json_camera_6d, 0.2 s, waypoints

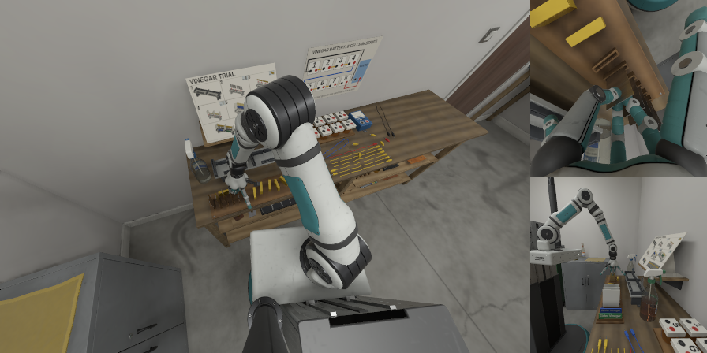R -145 69 896, -14 56 82, -93 20 -30, 0, tips 0 -7 146, 110 -36 132, 6 5 149, -6 6 148, -111 -36 131. Base. Head -5 58. Camera 891, 0 -53 -85
{"arm": {"position": [-0.145, 0.069, 0.896], "rotation": [0.325, 0.807, -0.492, -0.935, 0.196, -0.295], "gripper": 0.000, "thumb": [0.000, -0.007, 0.146], "index": [0.110, -0.036, 0.132], "middle": [0.006, 0.005, 0.149], "ring": [-0.006, 0.006, 0.148], "little": [-0.111, -0.036, 0.131]}, "base": [0.000, 0.000, 0.000], "head": [-0.088, 1.016]}

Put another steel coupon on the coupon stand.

{"arm": {"position": [-0.145, 0.069, 0.896], "rotation": [0.325, 0.808, -0.492, -0.935, 0.196, -0.296], "gripper": 0.000, "thumb": [0.000, 0.005, 0.138], "index": [0.104, -0.034, 0.137], "middle": [-0.005, -0.007, 0.140], "ring": [0.003, -0.003, 0.139], "little": [-0.104, -0.034, 0.137]}, "base": [0.000, 0.000, 0.000], "head": [-0.087, 1.016]}
